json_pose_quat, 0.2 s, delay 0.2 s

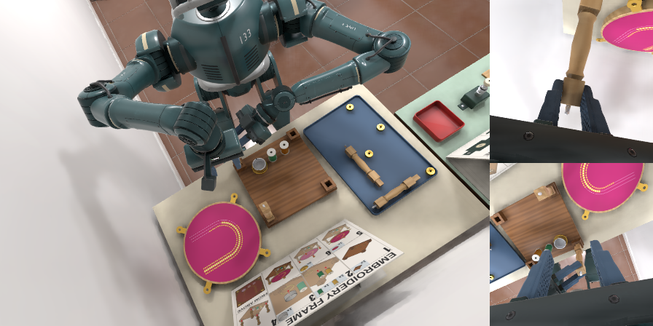R 489 -93 347, 0 0 -100, 0 -100 0, 48. L 351 -82 193, 19 -89 -40, 98 21 0, 23. Base. Camera 785 -4 982, -42 -6 -91, 27 95 -18
{"right": {"position": [0.489, -0.093, 0.347], "rotation": [0.001, -1.000, -0.001, 0.001], "gripper": 0.048}, "left": {"position": [0.351, -0.082, 0.193], "rotation": [0.423, 0.528, 0.651, -0.344], "gripper": 0.023}, "base": [0.000, 0.000, 0.000]}

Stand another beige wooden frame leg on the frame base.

{"right": {"position": [0.488, -0.093, 0.347], "rotation": [0.000, -1.000, 0.000, 0.000]}, "left": {"position": [0.351, -0.082, 0.171], "gripper": 0.000}}
